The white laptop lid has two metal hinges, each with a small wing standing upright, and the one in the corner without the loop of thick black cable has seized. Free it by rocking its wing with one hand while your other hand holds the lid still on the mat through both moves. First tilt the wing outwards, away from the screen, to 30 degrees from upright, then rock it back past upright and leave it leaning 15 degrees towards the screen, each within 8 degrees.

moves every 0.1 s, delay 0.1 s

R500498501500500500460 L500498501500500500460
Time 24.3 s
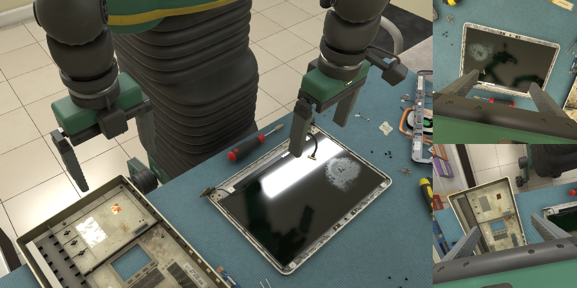C549 R460621347500600500578500563110e456488392 L546626369500600500422500437110e541510432

R503500503500496500460 L503500504500500500460
R508504505500491500460 L507504509500500500460
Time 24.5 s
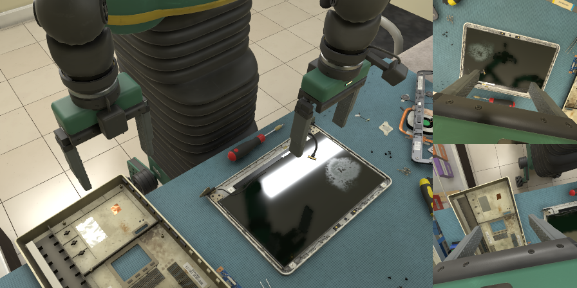C549 R460621347500600500577500564086e456488392 L546626370500600500422500437092e541510432

R517509509500481500460 L514509515500500500460
R526514512499471500460 L520513521499500500460
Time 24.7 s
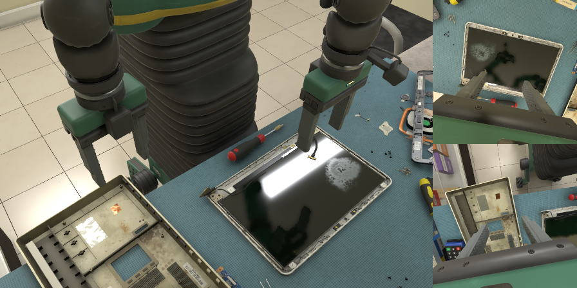C549 R462622348500600500572500570065e456488391 L547628371500600500422500437071e542510432

R530518515499466500473 L524517526499499500460
R531519515500465500500 L525519527500499500460
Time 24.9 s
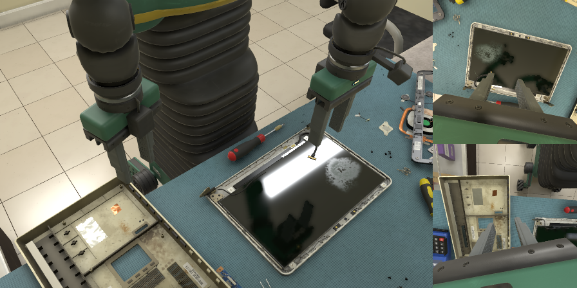C549 R468626351500600500553500585036e458489390 L552631376500600500422500437042e544510433

R530520515500464500500 L524520526500500500466
R529521514500464500500 L523521525500500500500
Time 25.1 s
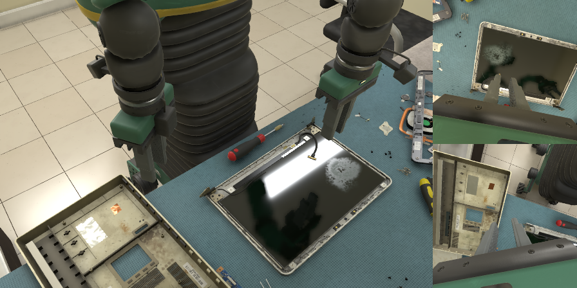C549 R474631354500600500529500596031e460492387 L557636382500600500422500437013e547509434

R528522514500465500500 L523522525
R527523513500465499500 L522522524
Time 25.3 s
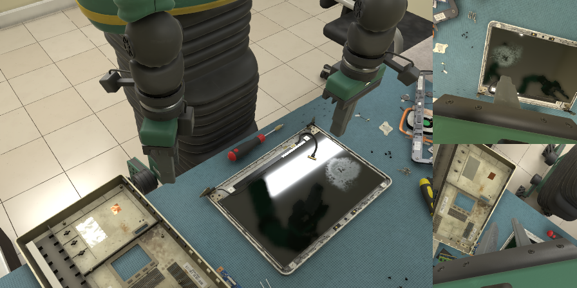C549 R482637357499600500496500600031e466496383 L564642388500600500423500437000e552511435

R525524512500466499500 L521523522
R523524511499468500500 L518524521
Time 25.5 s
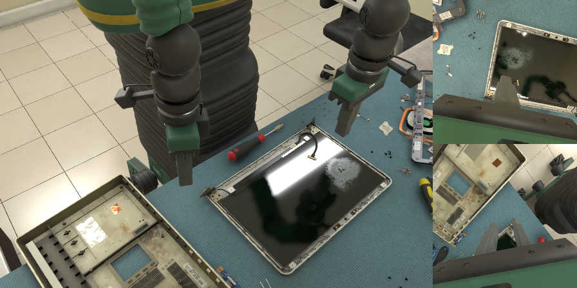C549 R486641359500600501476499597031e468498381 L567646392500600500422500437000e554512435

R519521509499472500500 L515521517
R514517507500478500500 L512517513500499500500
